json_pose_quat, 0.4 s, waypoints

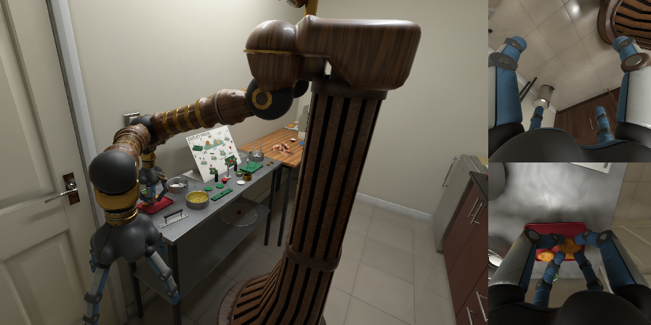R 664 60 63, 0 0 -100, 86 51 0, 34, tips 0 -28 178, 27 0 178, 0 26 178, -26 0 178. L 289 588 239, 0 0 -100, 0 -100 0, 195, tips 0 110 179, 110 0 179, 0 -110 179, -110 0 179. Base. Camera -58 900 731, 27 -88 -40, -94 -32 6
{"right": {"position": [0.664, 0.060, 0.063], "rotation": [0.001, 0.496, 0.868, 0.001], "gripper": 0.034, "thumb": [0.000, -0.028, 0.178], "index": [0.027, 0.000, 0.178], "middle": [0.000, 0.026, 0.178], "ring": [-0.026, 0.000, 0.178]}, "left": {"position": [0.289, 0.588, 0.239], "rotation": [0.000, 1.000, 0.000, -0.001], "gripper": 0.195, "thumb": [0.000, 0.110, 0.179], "index": [0.110, 0.000, 0.179], "middle": [0.000, -0.110, 0.179], "ring": [-0.110, 0.000, 0.179]}, "base": [0.000, 0.000, 0.000]}

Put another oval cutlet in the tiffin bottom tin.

{"right": {"position": [0.597, -0.069, 0.091], "rotation": [-0.001, 0.500, 0.866, -0.002], "gripper": 0.031, "thumb": [0.000, -0.027, 0.178], "index": [0.025, 0.000, 0.177], "middle": [0.000, 0.024, 0.178], "ring": [-0.025, 0.000, 0.177]}, "left": {"position": [0.289, 0.588, 0.240]}}
